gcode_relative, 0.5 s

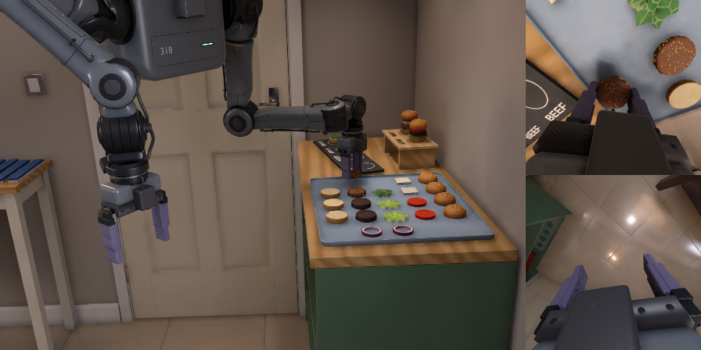R 353 -402 1046, 0 0 -100, 0 -100 0, 94. L 255 479 901, 0 -1 -100, -3 -100 1, 51. Base. Camera 1095 -907 1460, -62 71 -33, 76 64 -6

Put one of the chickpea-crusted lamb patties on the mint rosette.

T2 G91 G1 X-68.0 Y85.2 Z6.5 A0.2 B-0.2 C2.7 S49.8
